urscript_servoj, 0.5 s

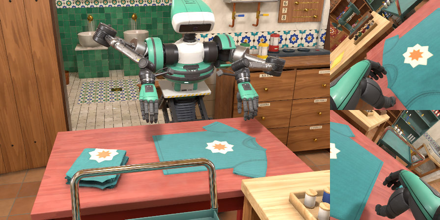R joints -18 124 25 113 80 -46 60, 561 -294 127, 1 0 -100, 99 -10 1, 56, tips 15 13 124, 21 82 125, 4 85 125, -12 83 122, -26 82 111. L joints 89 42 -72 107 51 -83 59, 581 103 107, 0 0 -100, -100 4 0, 61, tips 15 -8 125, 21 -85 126, 4 -82 126, -12 -83 122, -27 -83 111. Torso joints 172. Base. Camera 1802 -507 644, -91 19 -36, 21 98 -1
servoj([-0.3061, 2.1644, 0.4297, 1.9758, 1.4018, -0.7963, 1.0418]) # right
rq_move(107) # right
set_thumb([0.015, 0.013, 0.124]) # right
set_index([0.021, 0.082, 0.125]) # right
set_middle([0.004, 0.085, 0.125]) # right
set_ring([-0.012, 0.083, 0.122]) # right
set_little([-0.026, 0.082, 0.111]) # right
servoj([1.5617, 0.7315, -1.2520, 1.8674, 0.8973, -1.4430, 1.0282]) # left
rq_move(93) # left
set_thumb([0.015, -0.008, 0.125]) # left
set_index([0.021, -0.085, 0.126]) # left
set_middle([0.004, -0.082, 0.126]) # left
set_ring([-0.012, -0.083, 0.122]) # left
set_little([-0.027, -0.083, 0.111]) # left
set_torso([0.172])
set_base([0.000, 0.000, 0.0000])

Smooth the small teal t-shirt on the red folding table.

servoj([-0.4637, 2.2357, 0.4454, 1.9875, 1.2373, -0.6945, 1.2071]) # right
rq_move(116) # right
set_thumb([0.015, 0.014, 0.124]) # right
set_index([0.021, 0.080, 0.125]) # right
set_middle([0.004, 0.080, 0.125]) # right
set_ring([-0.012, 0.081, 0.122]) # right
set_little([-0.027, 0.083, 0.109]) # right
servoj([1.4869, 0.7371, -1.2856, 1.8658, 0.8187, -1.3773, 1.0543]) # left
rq_move(138) # left
set_thumb([0.015, -0.023, 0.123]) # left
set_index([0.021, -0.076, 0.125]) # left
set_middle([0.004, -0.077, 0.125]) # left
set_ring([-0.012, -0.081, 0.122]) # left
set_little([-0.028, -0.091, 0.109]) # left
